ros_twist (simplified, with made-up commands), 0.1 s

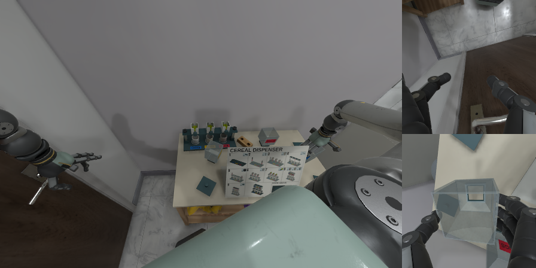R 273 -814 171, 1 -22 -98, 0 98 -22, 87, tips 0 -55 145, 23 49 146, 0 49 146, -23 49 146. L 554 331 278, 0 0 -100, -74 68 0, 60, tips 0 40 145, 23 -103 129, 0 -38 147, -23 -102 129. Base. Head -25 48. Camera 125 -35 809, 61 -28 -75, -42 -91 0

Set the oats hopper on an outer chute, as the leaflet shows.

right_twist: {linear: {x: 0.171, y: -0.020, z: 0.157}, angular: {x: 0.03, y: 0.04, z: 0.19}}
right_gripper: {position: 0.072}
right_thumb: {thumb_x: 0.000, thumb_y: 0.000, thumb_z: 0.000}
right_index: {index_x: 0.000, index_y: 0.000, index_z: 0.000}
right_middle: {middle_x: 0.000, middle_y: 0.000, middle_z: 0.000}
right_ring: {ring_x: 0.000, ring_y: 0.000, ring_z: 0.000}
left_twist: {linear: {x: 0.003, y: -0.001, z: -0.002}, angular: {x: 0.00, y: 0.00, z: 0.00}}
left_gripper: {position: 0.061}
left_thumb: {thumb_x: 0.000, thumb_y: 0.000, thumb_z: 0.000}
left_index: {index_x: 0.000, index_y: 0.000, index_z: 0.000}
left_middle: {middle_x: 0.000, middle_y: 0.000, middle_z: 0.000}
left_ring: {ring_x: 0.000, ring_y: 0.000, ring_z: 0.000}
cmd_vel: {linear: {x: 0.000, y: 0.000}, angular: {z: 0.00}}
head: {pan: 0.00, tilt: 0.00}
